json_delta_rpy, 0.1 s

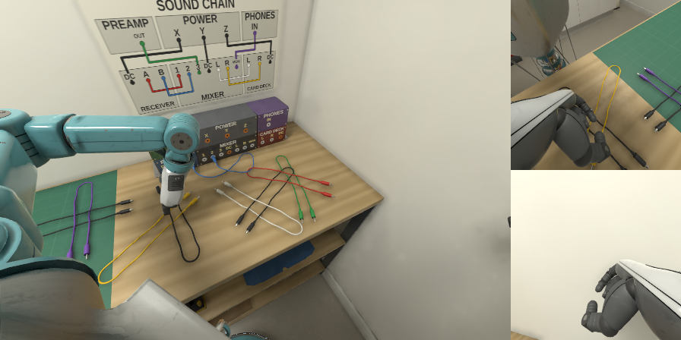R 524 -276 241, 67 47 -58, 71 -63 31, 11, tips 18 29 106, 18 65 107, 6 44 74. L 320 413 90, 12 66 -74, 65 51 56, 12, tips 17 -28 107, 18 -65 107, 6 -43 74. Base. Head 28 45. Camera 153 38 512, 62 33 -71, 47 -88 0

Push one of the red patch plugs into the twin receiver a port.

{"right": {"grip": 0.12}, "left": {"position": {"x": 9.1, "y": -11.4, "z": -0.3}, "rotation": {"roll": -0.4, "pitch": -3.5, "yaw": 3.6}}}
